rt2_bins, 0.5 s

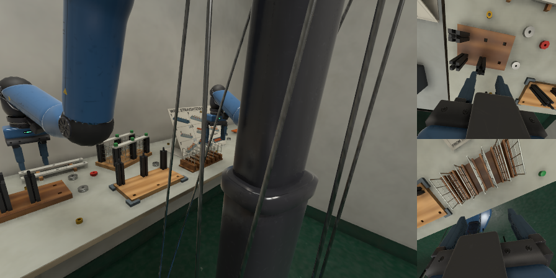R 406 -271 164, 0 0 -100, 0 -100 0, 94. L 448 408 153, 1 0 -100, 26 -97 0, 45. Base. Camera -306 280 439, 77 -56 -30, -57 -82 7

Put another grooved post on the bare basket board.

0 128 128 128 128 128 128 0 127 140 127 128 129 128 134 128 128 128
